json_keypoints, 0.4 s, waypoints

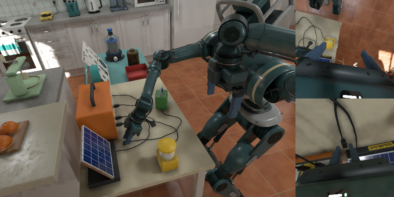R 624 18 31, 50 1 -87, -1 100 1, 28. L 334 304 386, 0 0 -100, 0 100 0, 110. Base. Camera 630 717 748, -15 -80 -58, -97 24 -8
{"right": {"points": [564.7, 16.5, 135.2, 624.8, -5.8, 31.0, 624.1, 42.0, 31.4]}, "left": {"points": [334.0, 304.3, 506.2, 334.0, 369.3, 386.2, 334.1, 239.3, 386.2]}, "base": [0.0, 0.0, 0.000]}

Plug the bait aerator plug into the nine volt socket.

{"right": {"points": [566.3, 16.2, 123.6, 626.6, -6.0, 19.5, 625.9, 41.8, 19.9]}, "left": {"points": [333.9, 304.2, 506.2, 333.9, 369.2, 386.2, 333.9, 239.2, 386.2]}}
